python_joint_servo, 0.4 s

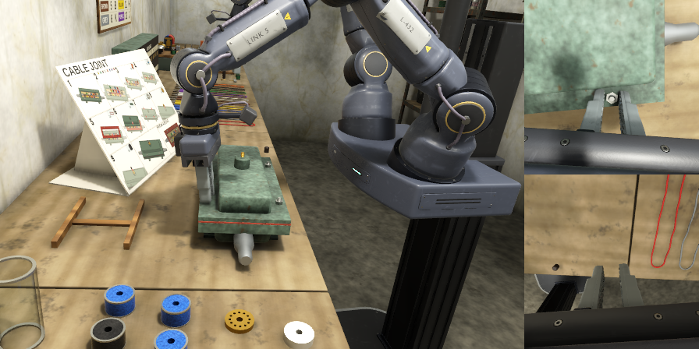R joints 7 13 -22 96 -14 63 -23, 391 -434 219, 0 0 -100, 0 -100 0, 18. L joints -23 59 -39 73 13 64 154, 555 196 88, -14 2 -99, 32 95 -3, 17. Torso joints 587. Base. Camera 655 908 427, -25 -89 -38, -97 24 9
right.servo_j([0.123, 0.222, -0.393, 1.677, -0.251, 1.101, -0.400])
right.gripper.move(0.018)
left.servo_j([-0.405, 1.024, -0.687, 1.266, 0.228, 1.122, 2.680])
left.gripper.move(0.017)
torso.move(0.587)
base.move(0.000, 0.000, 0.000)

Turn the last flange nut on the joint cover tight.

left.servo_j([-0.385, 1.011, -0.642, 1.267, 0.179, 1.116, 2.509])
left.gripper.move(0.009)
